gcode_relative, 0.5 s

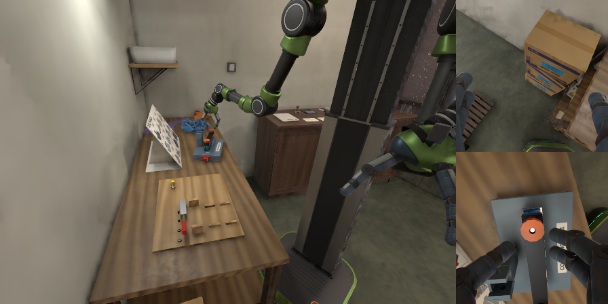R 79 -768 152, 0 -2 -100, -66 75 -1, 38, tips 0 -28 145, 12 27 147, -12 27 147. L 501 239 382, 64 0 -77, 0 -100 0, 126, tips 0 75 145, 12 -74 147, -12 -74 147. Base. Camera 889 239 618, -62 -64 -45, -73 69 2

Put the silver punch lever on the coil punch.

T1 G91 G1 X85.5 Y75.8 Z7.3 A-7.0 B-0.8 C18.2 S38.7
T2 G91 G1 X0.2 Y0.5 Z-0.2
